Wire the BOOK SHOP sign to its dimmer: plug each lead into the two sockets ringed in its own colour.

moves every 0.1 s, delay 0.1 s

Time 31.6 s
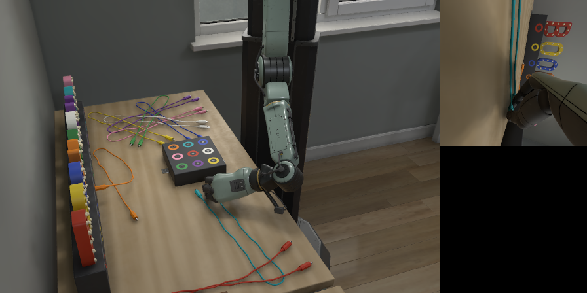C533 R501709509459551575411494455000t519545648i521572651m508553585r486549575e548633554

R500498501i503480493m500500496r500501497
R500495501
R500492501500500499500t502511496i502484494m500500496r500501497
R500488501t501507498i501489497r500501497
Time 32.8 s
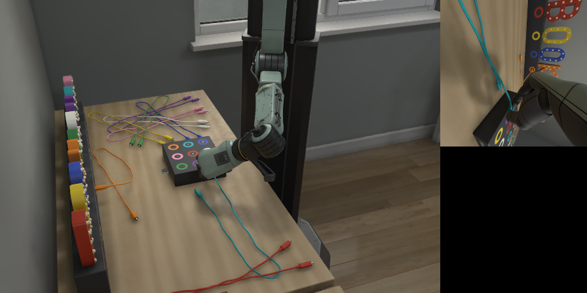C533 R497693516481561577408516464000t519543649i522569651m508554576r486551568e547634568

R488491520494505484500
R488493519494504484500
R488493518492503484500
R489493518491503485500
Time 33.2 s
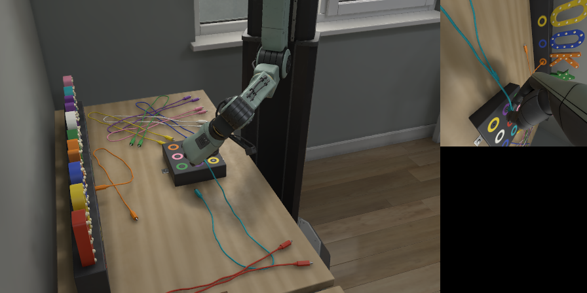C533 R493690525503571570413537467000t518543648i521569650m508554576r486551568e550633575

R490493517490502486500
R490494516490501487500
R491494516489501488500
R491494516488501489500
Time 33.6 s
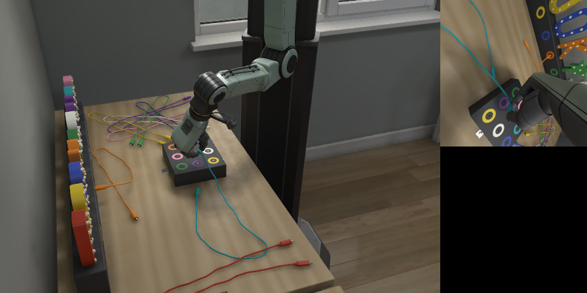C533 R489688532522579558421549463000t518543648i521569650m508554576r486551568e554633577

R491494516488501490500
R491494516488501491500
R492495516487501491500
R492495516487500492500
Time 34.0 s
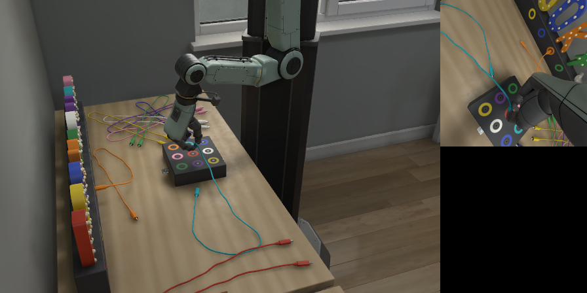C533 R486685538535584541428552454000t518543648i521569650m508554576r486551568e558633575

R492495516486500493500
R492495516485500494500
R492494517485500494500
R492494518485500495500
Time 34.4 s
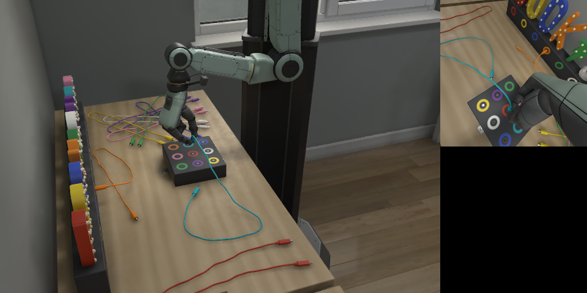C533 R483683544544587521434547442000t518543648i521569650m508554576r486551568e558633571

R492494519485500497500
R492494520484500498500
R491493522483500499500
R490492524482501500500
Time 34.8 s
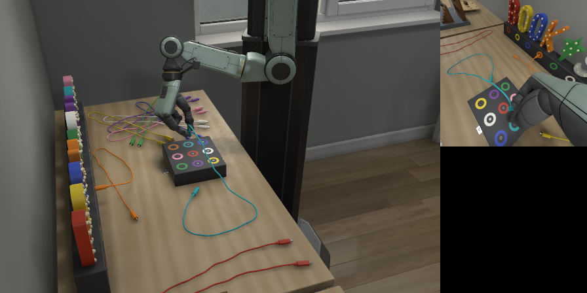C533 R480680552547588499435534432000t518543648i521569650m508554576r486551568e554633568

R490495525482501502500
R492501526482501504500
R496510520484501504500
R502520508488501504500
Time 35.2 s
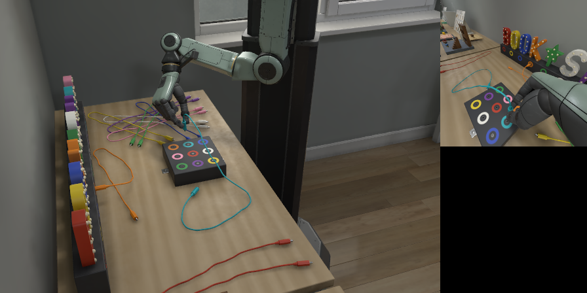C533 R476679562543586473433510426000t518543648i521569650m508554576r486551568e548634568

R506523499493500504500
R505518497
R502511498
R500505500t503511497i502489497r500501499
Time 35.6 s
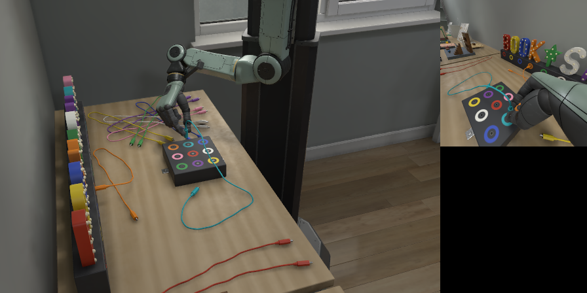C533 R477687562539585465433500426000t518543648i521569650m508554576r486551568e548634568

R500502500500500500500t502507498i501493498
Rt502508498
R500500500m500500501r500499501
hold
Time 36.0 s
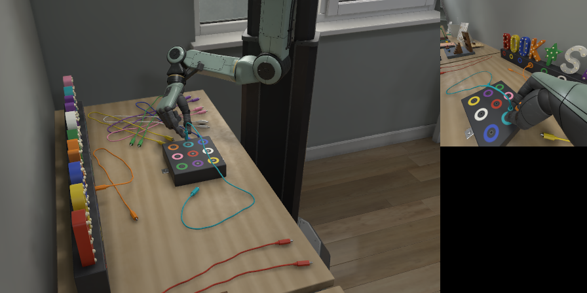C533 R477688562539585465433500426000t519542649i521570651m508554576r486552567e548634568

hold
hold
R503501499500500499500
R505502497501500498500
R503503497
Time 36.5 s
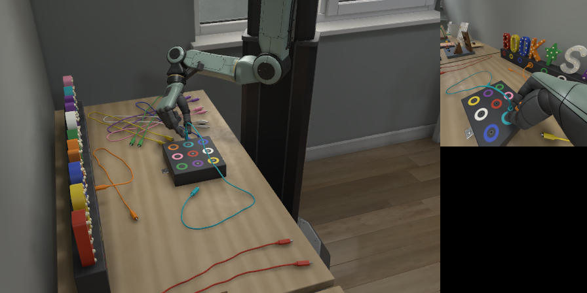C533 R477689562539585465433501426000t519542649i521570651m508554576r486551568e548634568

R501504499501500499500
R500504500
R499503500
R499503500
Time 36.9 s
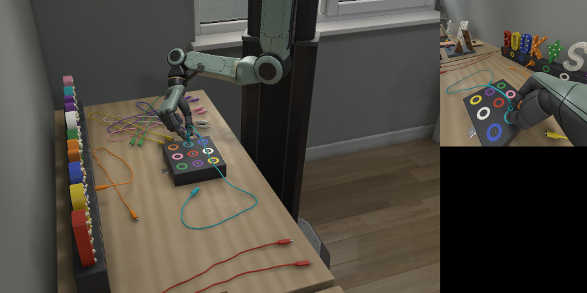C533 R479690561541585466433503426000t519542649i521570651m508554576r486551568e549634568

R500503500
R501503500
R500503500
R500503500
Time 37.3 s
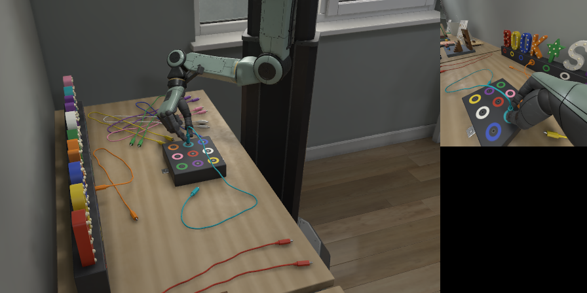C533 R478691561541585466433503426000t519542649i521570651m508554576r486551568e548634568

R500503500t501510497i502490497
R501504500t501511497i502489497
R501504500t501513496i502487496m500500499r500501500
Rt501514496i502486495
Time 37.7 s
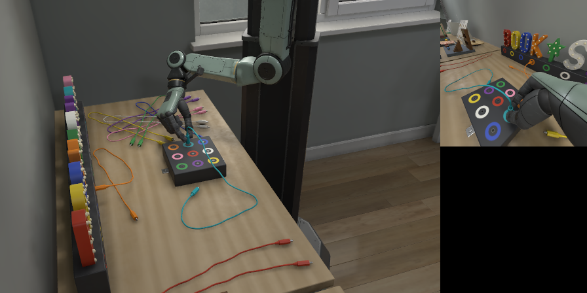C533 R478692561541585466433503426000t519543649i522570651m508554576r486551568e548634568

Rt501515495i502484494
Rt501516495r500500499
hold
Rt502519493i503481493
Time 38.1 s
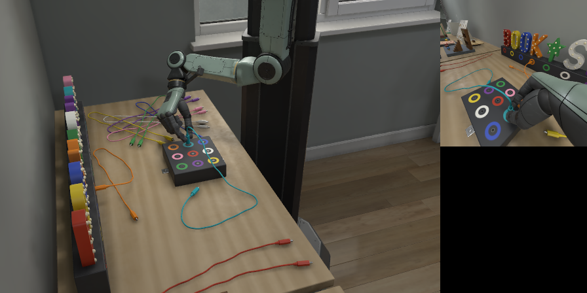C533 R478693561541585466433503426000t519543649i521569650m508554576r486552568e548634568

R501503499t503528489i505473488m500500501r500500501
R501504499t503529488i505472487
R501505499i505471487
R501505499m500500499r500500499
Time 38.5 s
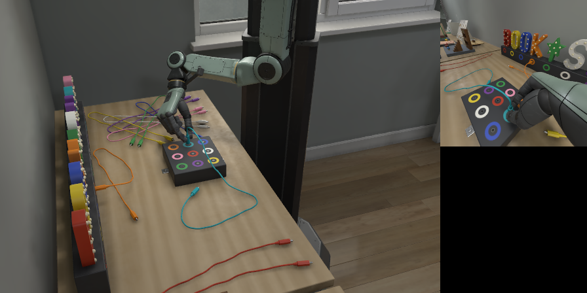C533 R478693561541585466433503426000t519544648i523569650m508554576r486552568e548634568

R501505499
R502505499
R502506499
R501506499
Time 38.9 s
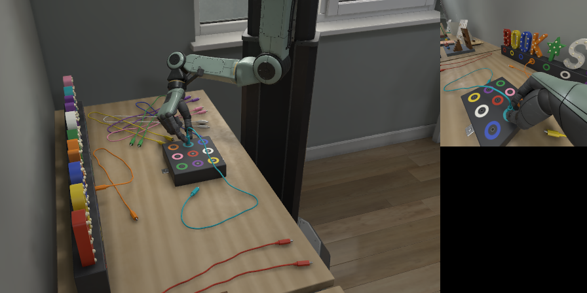C533 R478693561541585466433503426000t519544648i524569651m508554575r486552567e548634568

R501505499
R501505499
R501506498
hold
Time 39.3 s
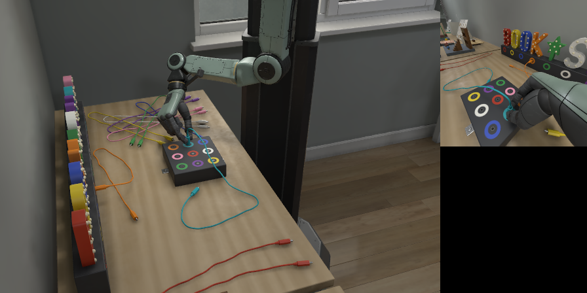C533 R478694561541585466433503426000t519544648i524569651m508554575r486552567e548634568

R501506499t505528489
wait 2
R502503499t503521492i502478491
R502501498t501507498i500492498
R501501498t500499500i499500500
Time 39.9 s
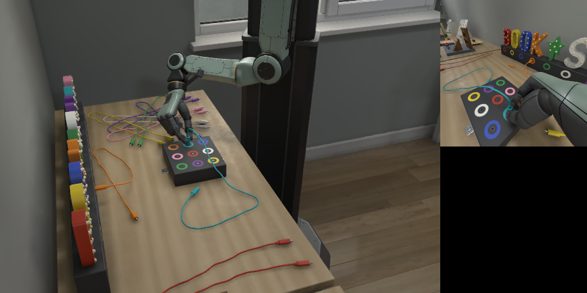C533 R478694561541585466433503426000t520544648i525569651m508554575r486552567e548634568

Ri498500500
R501501500t500499500i499501500
R499500501
R496499503t501498500i500502499
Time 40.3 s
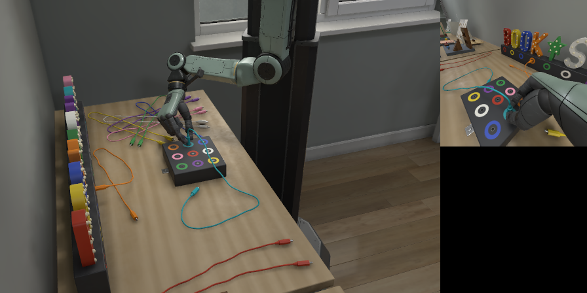C533 R478694561541585466433503426002t519542648i524571651m508554575r486552567e548634568

R494497505t500494500i499506499m500499504r500499504
R491491507i498506499m500499507r500497507
R489486509m500500507r500497508
R488483509i498501500m500500507r500498507
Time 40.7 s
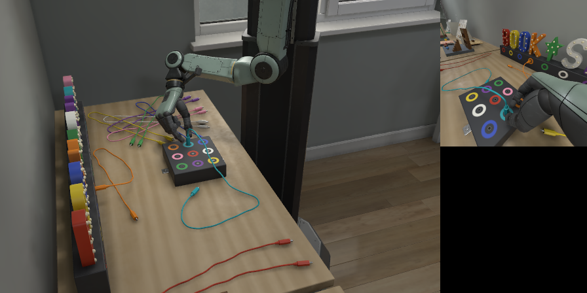C533 R476692563541585466433503426009t519537648i523576650m508553579r487550571e545634570

R490483507m500500507r500500505
R493487505m500500503r500500504
R496492503m499500503
hold
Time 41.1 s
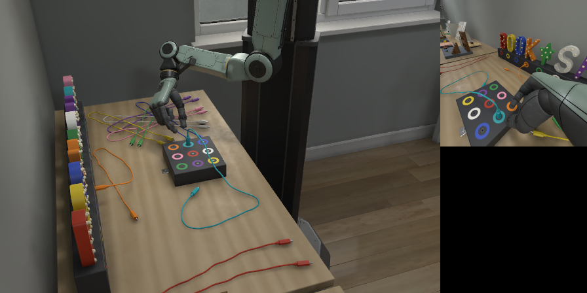C533 R471685567541585466433503426011t519536648i521577650m508553587r487549578e541633572

hold
Rm500500501
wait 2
Rt500499501i499502501
Rt500489502i499514502
Rt500472503i498529502
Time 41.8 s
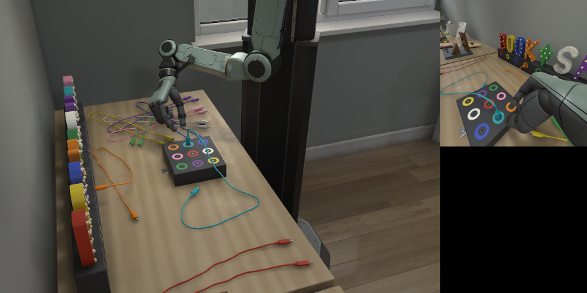C533 R471685567541585466433503426011t519535649i521578651m508552589r487548580e541633572

Rt500461500i499539498
Rt501465497i500531496
Rt500478496i500518496
hold
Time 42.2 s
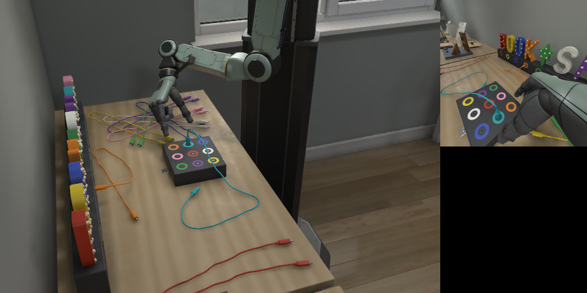C533 R471685567541585466433503426069t519497650i519618650m508553589r487548580e541633572

Rt500496499
hold
R500496500t500504501i500497501
R500489500t500509501i500494501
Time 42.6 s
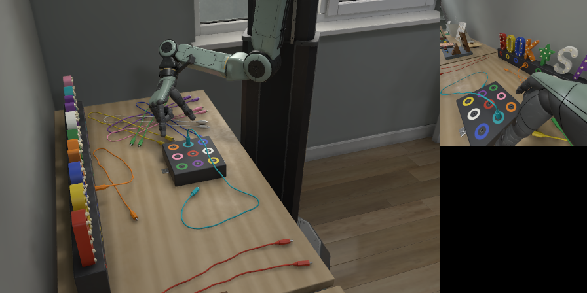C533 R471685567541585466433503426083t519487647i519625648m508553589r487548580e541633572

R498486494501501500500t500511501i500491501
R495487484503502499500t500510500i500490500
R491491470505504498500i500490500
R487496458507507498500t500504498i500490500
